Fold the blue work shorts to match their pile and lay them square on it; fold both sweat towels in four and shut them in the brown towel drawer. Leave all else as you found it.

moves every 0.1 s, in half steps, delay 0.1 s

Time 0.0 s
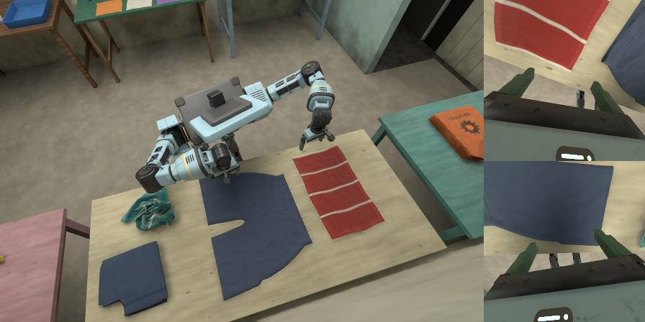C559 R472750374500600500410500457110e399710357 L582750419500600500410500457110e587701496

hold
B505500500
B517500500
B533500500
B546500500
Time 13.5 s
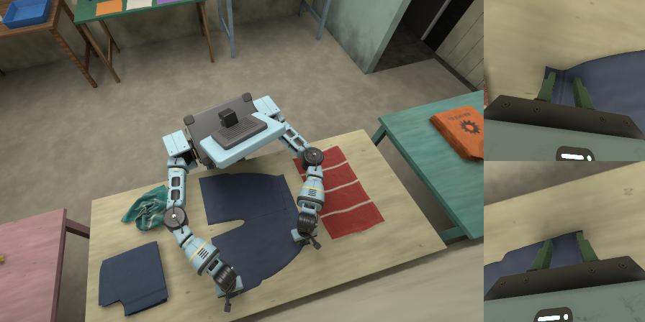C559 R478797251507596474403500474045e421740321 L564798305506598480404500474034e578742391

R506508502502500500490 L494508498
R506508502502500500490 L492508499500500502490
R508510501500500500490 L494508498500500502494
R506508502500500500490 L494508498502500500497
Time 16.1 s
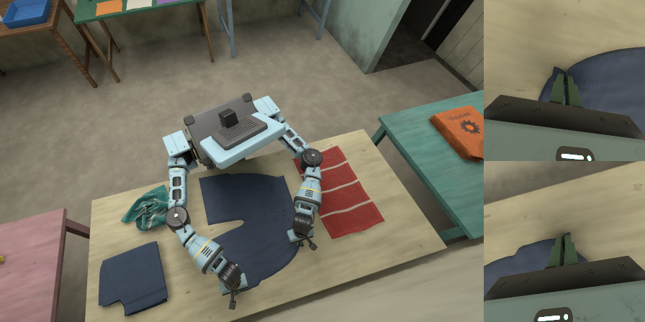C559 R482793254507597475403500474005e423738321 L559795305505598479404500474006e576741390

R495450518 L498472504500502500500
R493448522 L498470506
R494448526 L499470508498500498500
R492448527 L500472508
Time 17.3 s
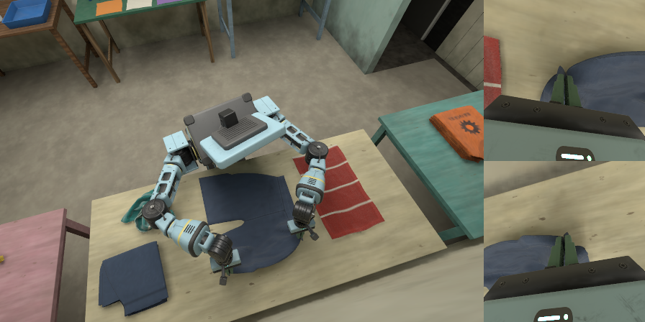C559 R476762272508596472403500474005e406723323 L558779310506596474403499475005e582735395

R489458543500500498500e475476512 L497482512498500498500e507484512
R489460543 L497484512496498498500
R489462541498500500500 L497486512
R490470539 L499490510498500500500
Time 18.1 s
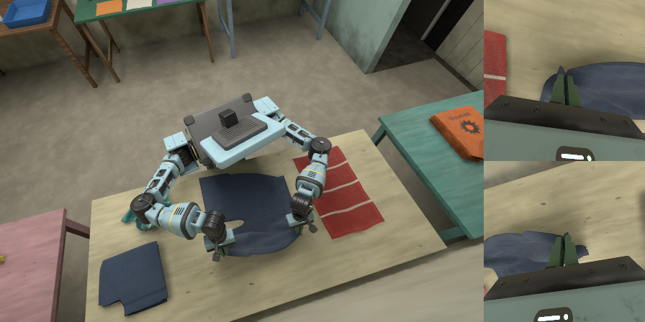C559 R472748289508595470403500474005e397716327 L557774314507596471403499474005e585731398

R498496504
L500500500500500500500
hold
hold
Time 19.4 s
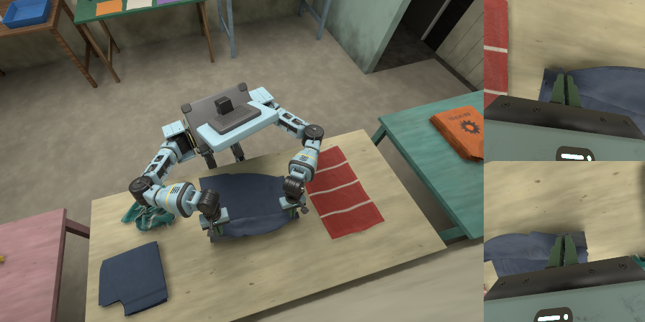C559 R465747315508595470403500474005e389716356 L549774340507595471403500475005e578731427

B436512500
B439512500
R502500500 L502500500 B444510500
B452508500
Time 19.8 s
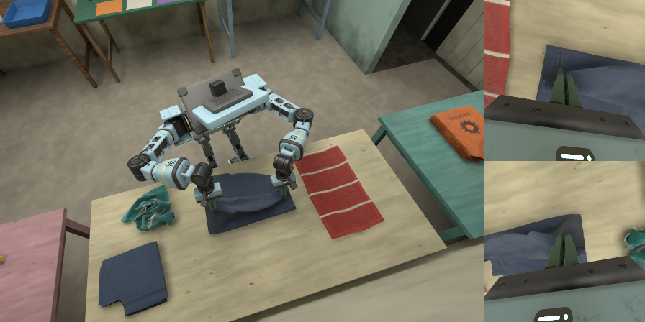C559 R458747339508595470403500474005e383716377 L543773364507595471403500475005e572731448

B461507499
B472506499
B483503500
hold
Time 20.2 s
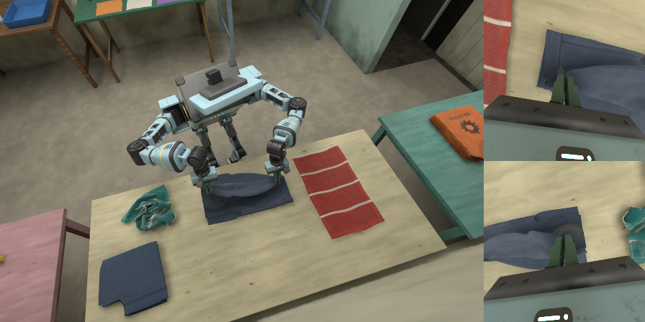C559 R453747358508595470403500474005e378716396 L537773382507595470403500475005e567731467

hold
hold
hold
hold
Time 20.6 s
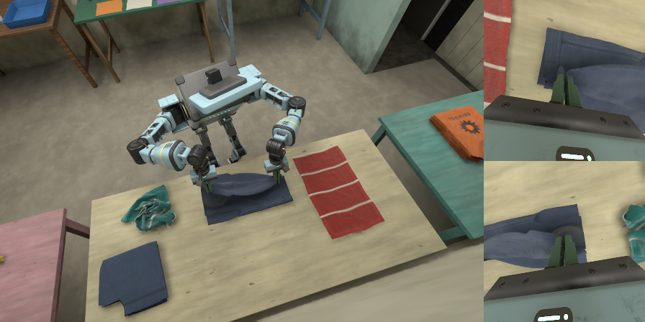C559 R453748357508595470403500474005e378716395 L537774382507595471403500475005e567731467

hold
hold
hold
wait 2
R502494498498500500500 L502494496498500498500
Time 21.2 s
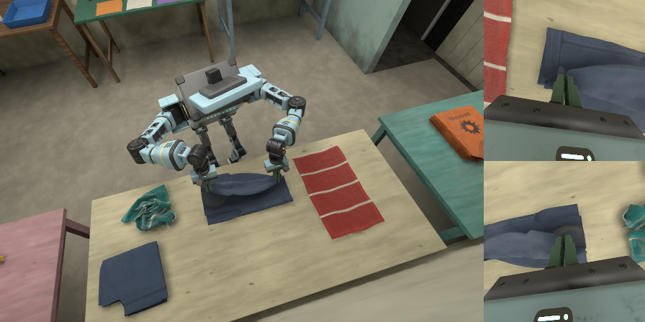C559 R453747358508595470403500474005e378716395 L537773382507595471403500475005e567731467

R504488494494500498500 L503488490494500498500
R505478486488500497500 L507478482486500497500
R507470480482500495500 L510468471480498495500
R512460473474500494500 L514460461476498494500
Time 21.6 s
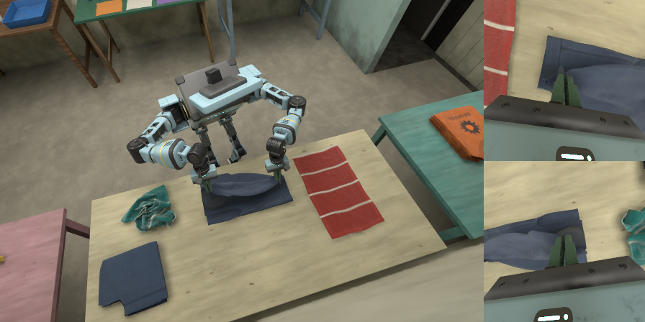C559 R453744355510593464403500474005e378715396 L539770379509593464403500475005e567730467

R514458465469500492500 L515458453471500492500
R516460461469498492500 L517462449467500492500
R517466459469498492500 L517468447467498492500
R519474455472500494500 L517476447469498492500e498498496
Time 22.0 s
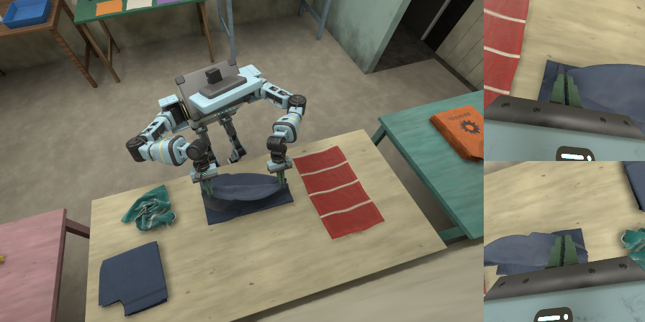C559 R457735347516580443404500474005e378713397 L543761368515581443403500474005e567729467

R517480453472500494500 L517484445471500492500
R515482449473500492500 L516486443473500492500
R515484447473500492500 L516490441474500494500
R514486443476500494500 L514490439474500494500
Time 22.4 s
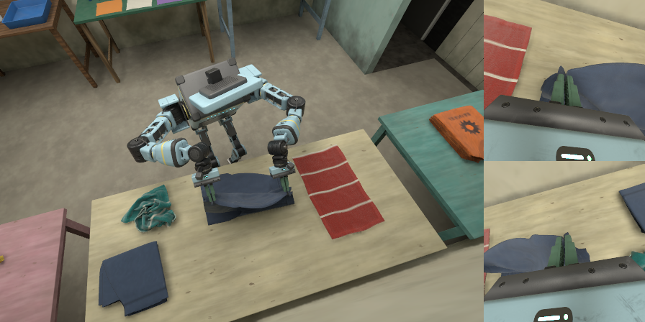C559 R461730336520566428403500474005e379714396 L546758355520566428404500474005e565731465

R514490441476500494500 L516490439476500494500
R513490445478500495500 L513492445478500493500
R511494453482500495500 L509494453482500495500e481508485
R508494467488498497500 L506496468488500497500
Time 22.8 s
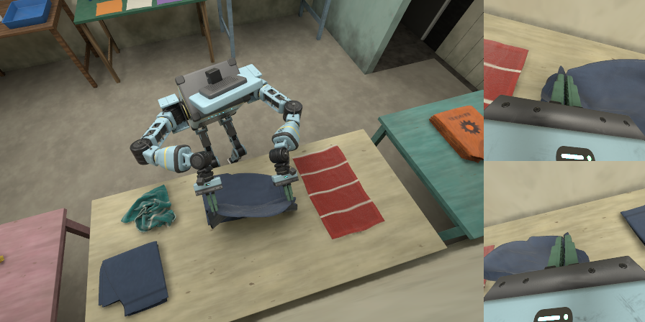C559 R463729325522555419403500474005e381716395 L549756344522554419404500474004e562734462

R505496482492498499500e502498500 L505496482492500499500
R501498492496500498500 L501498492
hold
hold
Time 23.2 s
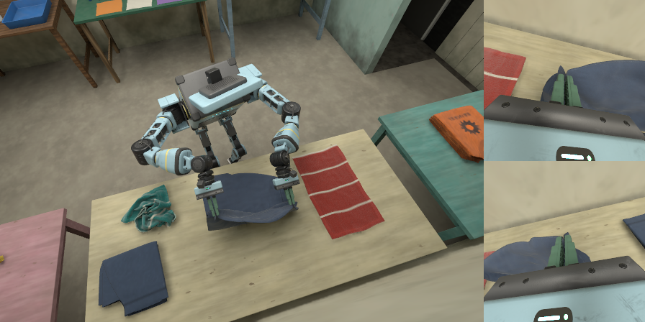C559 R464728321523550417404500474005e382717394 L550756341522550416403500474004e559734460

hold
hold
hold
hold
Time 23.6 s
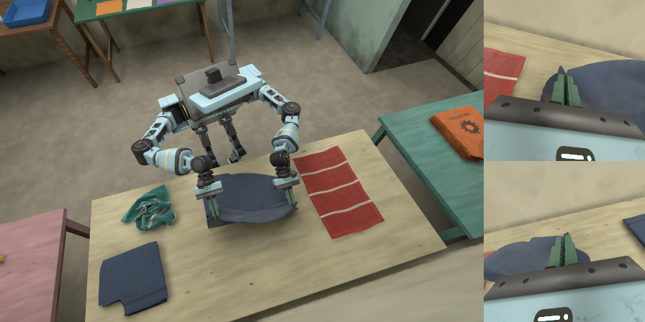C559 R464728321523550417404500474005e382717394 L550756341522550416403500474004e559734460

hold
hold
hold
hold
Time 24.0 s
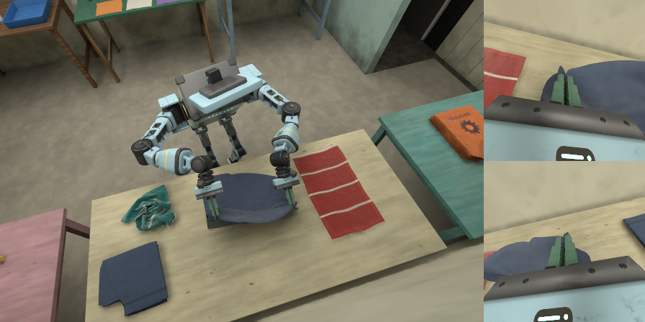C559 R464728321523550417404500474005e382717394 L550756341522550416403500474004e559734460

hold
hold
hold
hold
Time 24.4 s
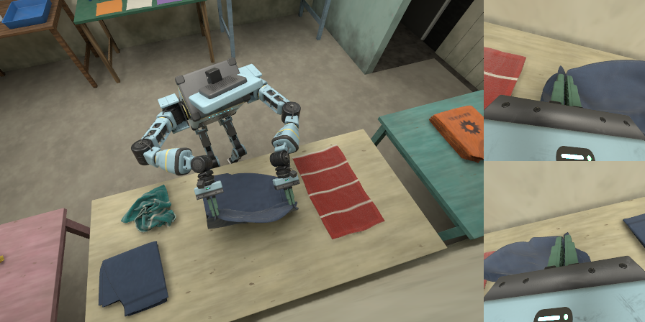C559 R464728321523550417404500474005e382717394 L550756341522550416403500474004e559734460

hold
hold
hold
hold
hold
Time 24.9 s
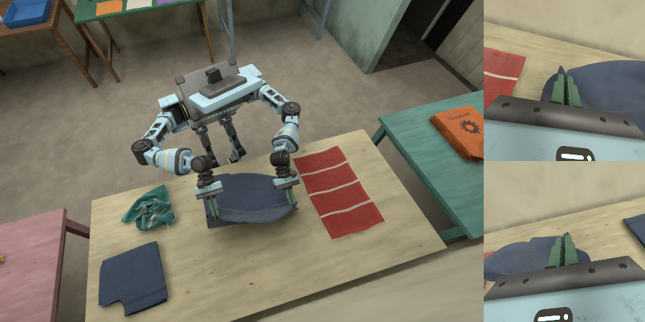C559 R464728321523550417404500474005e382717394 L550756341522550416403500474004e559734460

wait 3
R500500498 L502500498
R502500494 L501500492 B497501500
R503500488 L503500488 B494501500
R505498486 L505498486 B491501500
R505496480 L505496480 B489502500
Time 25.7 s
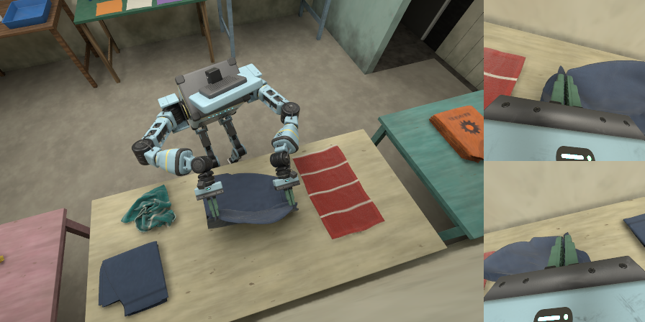C559 R465728321523550417404500474005e383717396 L550756340523550416403500474004e557735460

R506500476 L504500476 B487503500
R508500473 L506500474 B486503500
R506500474 L508498473 B486502500
R504498474 L506498474 B486502500
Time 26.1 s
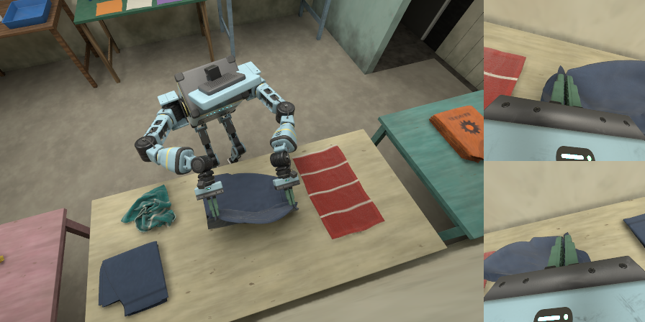C559 R465728321523550417404500474005e385717400 L550756340522550417403500474004e551735462

R506500474 L504500474 B487503500
R507500478 L504500476 B488503500
R507500482 L507500480 B489502500
R503500484 L505500484 B491501500
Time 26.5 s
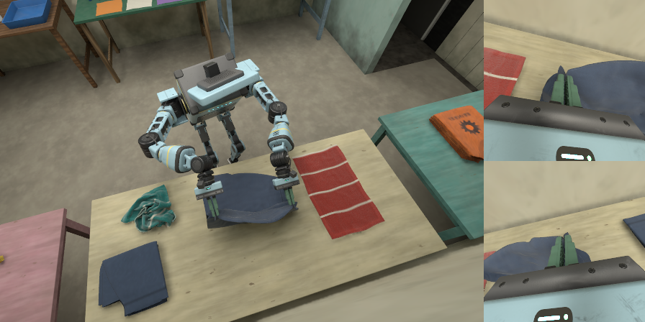C559 R465728321523550417404500474005e388718405 L550756340522550416403500474004e541736463

R501500488 L501498488 B494501500
hold
hold
R502500498
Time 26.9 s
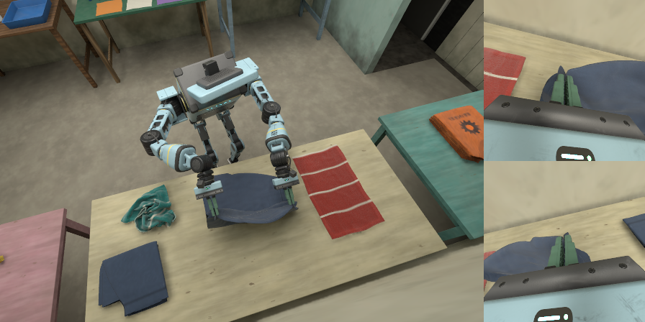C559 R464728321523550417404500474005e389718407 L550756341523550416404500474004e533736463

hold
hold
L500500500
hold
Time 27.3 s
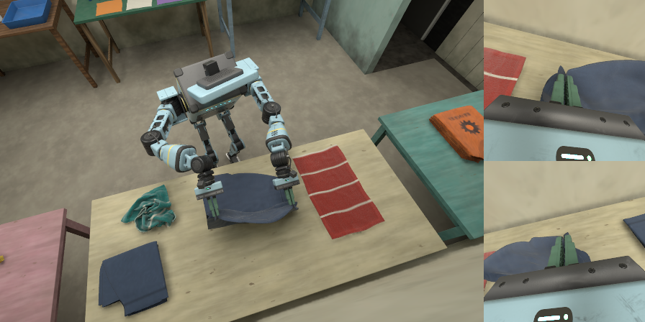C559 R465728321523550417404500474005e390718407 L550756340523550416404500474004e533736463

hold
hold
R500502502 L500500502
R498504506498500500500 L498500504498500500500
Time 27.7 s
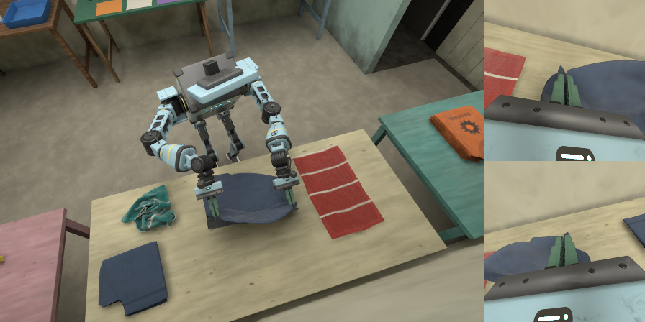C559 R465728321523550417404500474005e390718407 L550756340523550416404500474004e534736463

R497506512496500498500 L500500506496500498500
R495508516494500498500 L501500510494500498500
R495512522494500498500 L497500514494500498500
R494516528492500499500 L497500516492500497500
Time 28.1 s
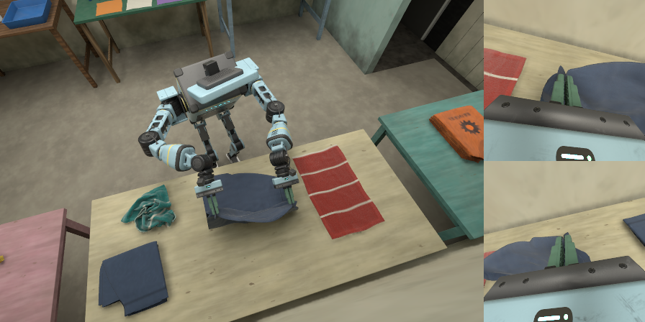C559 R464730324523547415404500474005e386719407 L550756342523547415403500474004e539737465

R492522535490500497500 L497500520490500497500
R488526539488500497500 L496502524488500497500
R487528543486500497500 L494504526486500497500
R487530547486500497500 L492506529484500497500
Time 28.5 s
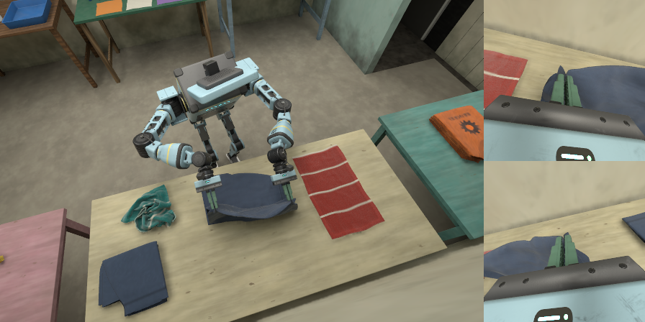C559 R462735332524539411404500474005e379722407 L549756347524540411404500474004e549738470

R487532549486500495500 L494506528484500497500e540516528
R489532549486500495500 L494506528484500495500e534516524
R487534549486500497500 L494508528486500495500
R489530545486500497500 L492510529486500497500
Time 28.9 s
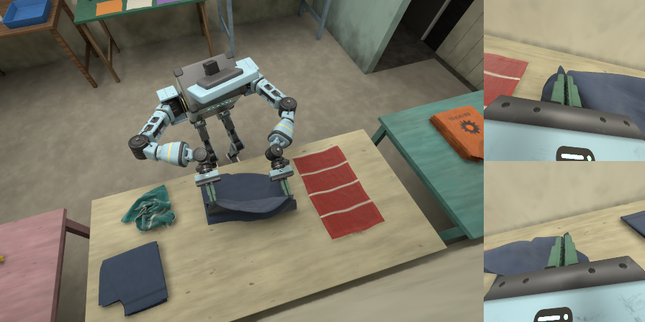C559 R459743344525527407404500474005e370728408 L547758354525527407403500474004e559743477

R490524535488500497500 L495506522488500497500
R494516524492500499500 L497504514492500497500
R495514518494500498500 L499502510494500498500
R499514520494500498500e498476504 L497504512494500498500
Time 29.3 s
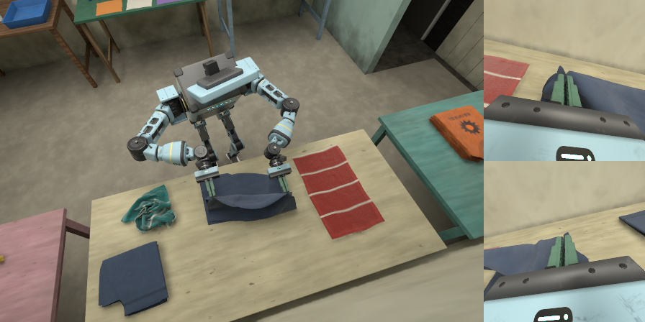C559 R457747350526520405404500474005e367732408 L546759358525520405403500474004e562747480

R499516520494500498500e509432509 L497504512494498498500
R494516526494500500500e519398519 L497504516494498498500
R488522533e534388526 L495506520
R484530535e536412524 L494514526
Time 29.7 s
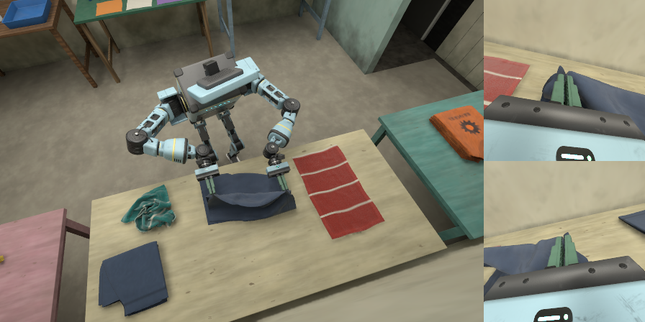C559 R456751356527516405404500473005e371713412 L545761361527516405404500473004e564750482

R484536539504502500500e517460511 L494514528502500502500
R485544545508502501500e500504498 L494522528506500502500
R485544547510500503500e494520494 L490524529508500501500
R487542547508500503500 L492524531510500501500
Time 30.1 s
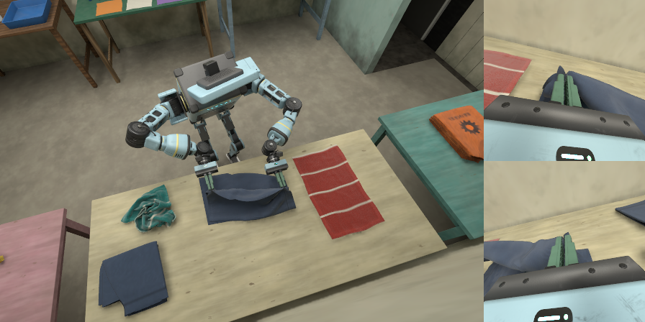C559 R453758364526519405404500474005e373709413 L543764367526519405404500473004e567752485

R487542547508500501500 L494524530510500503500
R489544547508500501500 L494526530508500503500
R489544547508500503500 L492526529508500501500e511500513
R489542545508500503500e514508493 L492526529508500501500e511498511
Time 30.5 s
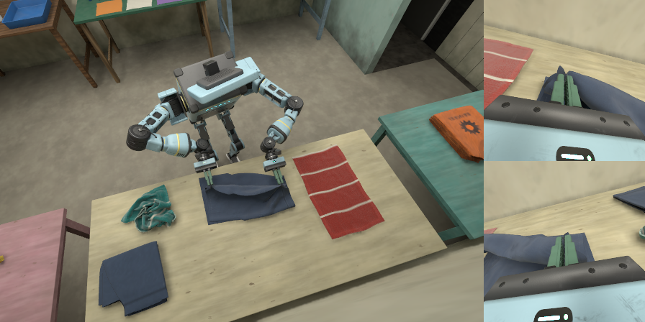C559 R450768374526526407404500473005e372713412 L542769374526526407404500473004e570753488

R489540541508500501500e516504495 L494526526508500501500e509502511
R490536537508500501500e518504495 L496526524506500502500e509506511
R492532533506500502500e520504495 L495520520506500502500
R494528526506500502500e516506495 L497518516
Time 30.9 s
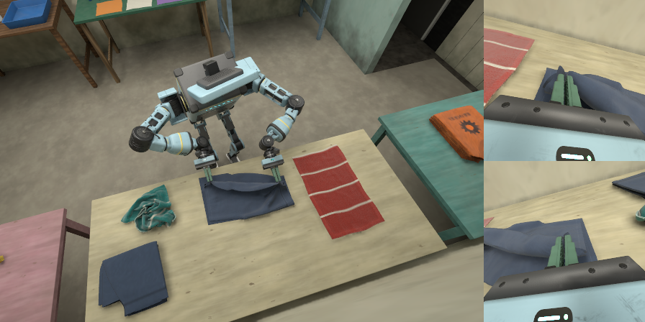C559 R448777384525532409404500473005e377714410 L540775380525532408404500474004e572753491

R493520520e514504497 L497514512504500502500
R495514516502500502500 L497512510
R497510510502500502500 L497508508502500500500
R498506506 L498504504
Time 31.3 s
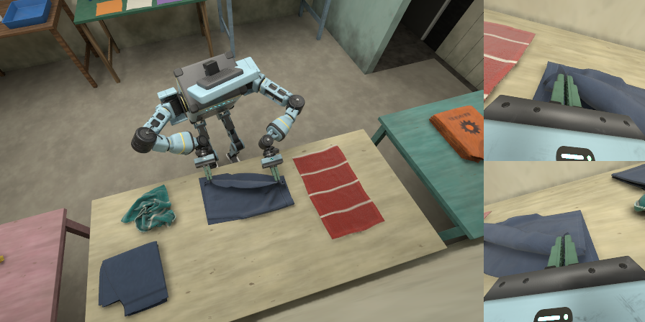C559 R447780387525534409404500473005e379715410 L539778382525534409403500474004e572754492

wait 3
L500500500
hold
R500500500500500500512 L500500500500500500512
R500498500 L500498500
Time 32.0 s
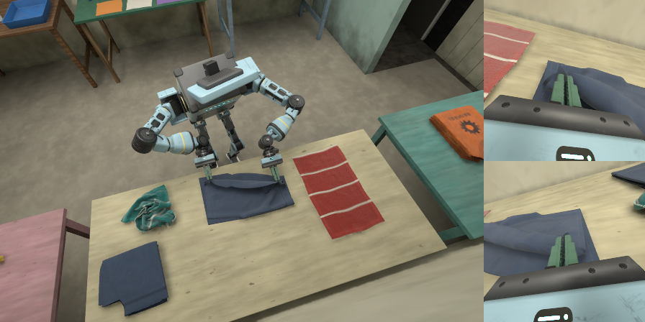C559 R446781387525534409404500473005e379715409 L539778382525534409403500474004e573754492

R500494500502500500528 L500494500502500500535
R500490500504500500500e482498503 L500490500504500502500
R498486500510502501515e470500506 L500486502510500503515
R498480498516502505500e461498510 L500482502516498505500
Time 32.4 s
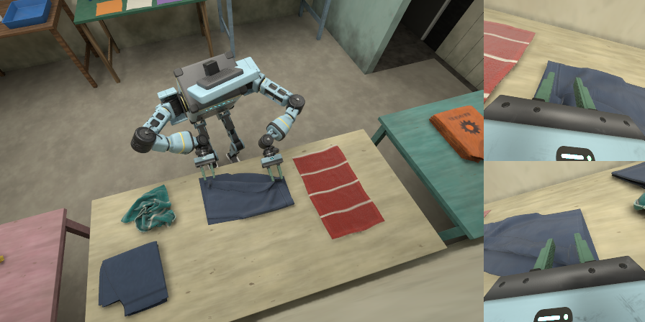C559 R446779387525536410404500474046e376715410 L539777382524536410403500474046e573751492

R498474496520500507505e453498515 L502476504520498505506
R498468494522500505500e449496517 L502472506524500504500
R496462492522500505505e449500517 L504468506524500506504
R495458490522500505500e457500517 L506466506522500507500
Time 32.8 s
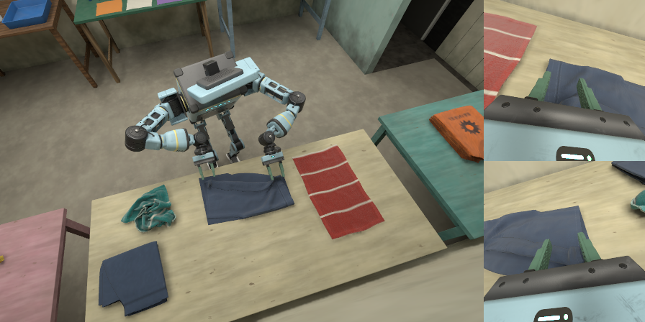C559 R446773387522551417403500474056e365714413 L540771383523551417404500473056e572743490

R495460490520500505503e467502514 L506468508520500505503
R498466492516498503500e475508510 L506474508516500503500
R498474494512500503500e484512503 L504478504512500503500
R498482494e492512499 L502484502
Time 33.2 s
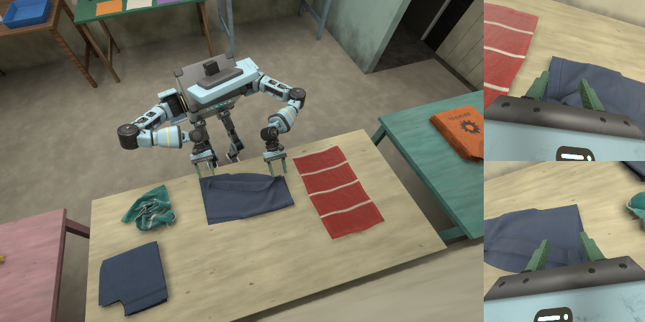C559 R445766385521561424404501474059e360715415 L541766385521562424404500474059e572737490

R500490496504500502500 L500494502504500502500
R500496498
hold
L500500500
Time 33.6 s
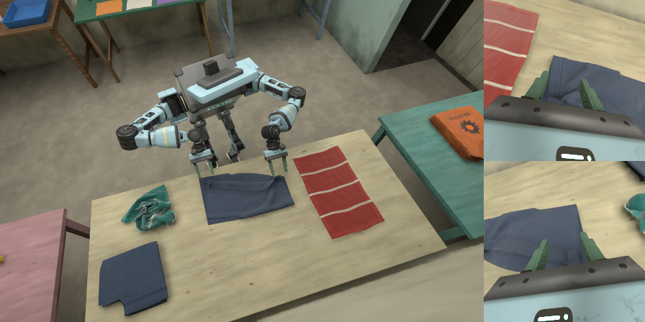C559 R445763384520565427404500474059e359716415 L541763385520565426404500474059e571735490

hold
B504500497
B516501488
B531501476
B545501465
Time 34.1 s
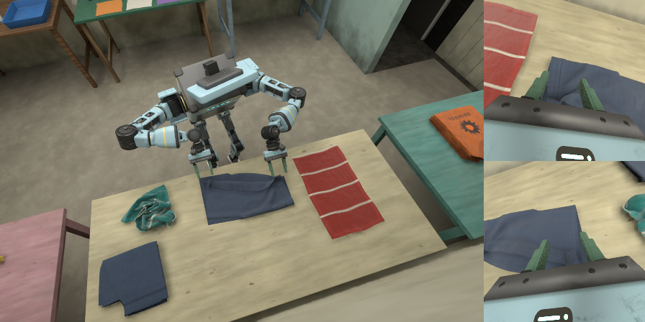C559 R443762381519564426403500476059e357716413 L539762380518564425403500476059e572735479

B553500460
B553500460
B546500465
B533501473
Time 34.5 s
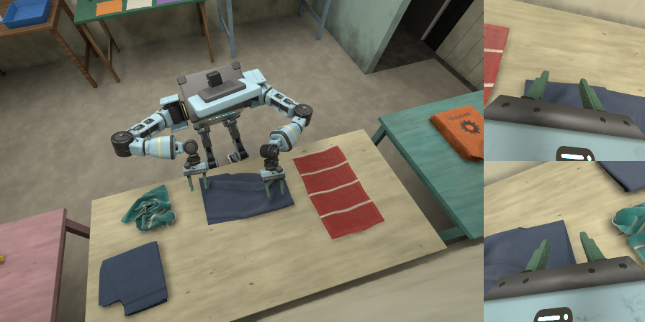C559 R436763363511565425401500486059e354716405 L531764351511565424401500486059e574735452

B517501485
hold
hold
hold
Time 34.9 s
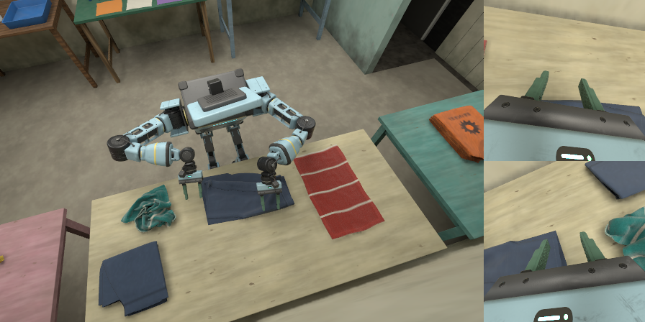C559 R431763355507565424400500491059e352716401 L526764338507565424400500491059e574735436

hold
hold
hold
hold
